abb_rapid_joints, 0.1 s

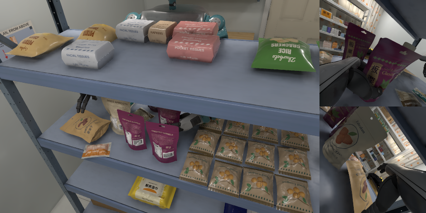R joints 49 33 -38 98 24 -71 19, 607 -224 1221, 34 -14 -93, 92 27 29, 96, tips 16 -36 106, 21 130 107, 4 130 108. L joints 38 23 -12 69 87 -65 10, 567 155 1185, -15 -90 -41, -99 17 0, 31, tips 15 -22 125, 21 -67 125, 4 -70 125. Torso joints 521. Base. Camera 1222 414 1814, -72 -33 -61, -36 93 -8
T_ROB_R: MoveAbsJ [49.4,32.6,-37.5,98.1,23.7,-70.7,19.3], vmax, fine, tool0;
T_ROB_R: g_MoveTo 96.0;
T_ROB_R: Set_thumb [15.7,-36.2,106.1];
T_ROB_R: Set_index [21.1,129.6,107.3];
T_ROB_R: Set_middle [4.1,130.2,108.3];
T_ROB_L: MoveAbsJ [38.1,22.8,-12.0,68.9,87.5,-65.4,9.8], vmax, fine, tool0;
T_ROB_L: g_MoveTo 31.2;
T_ROB_L: Set_thumb [14.8,-22.3,124.6];
T_ROB_L: Set_index [21.2,-67.1,124.9];
T_ROB_L: Set_middle [4.2,-69.8,125.4];
Set_torso [520.9];
Set_base [0.0,0.0,0.0];

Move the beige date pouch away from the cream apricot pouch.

T_ROB_R: MoveAbsJ [50.6,27.5,-34.3,90.7,23.1,-69.9,26.0], vmax, fine, tool0;
T_ROB_R: Set_thumb [15.4,-35.6,106.8];
T_ROB_R: Set_index [21.1,129.7,107.2];
T_ROB_R: Set_middle [4.1,130.9,108.1];
T_ROB_L: g_MoveTo 29.2;
T_ROB_L: Set_thumb [14.9,-23.7,124.5];
T_ROB_L: Set_index [21.2,-66.3,124.6];
T_ROB_L: Set_middle [4.2,-68.8,125.2];
Set_base [-0.1,0.1,0.0];
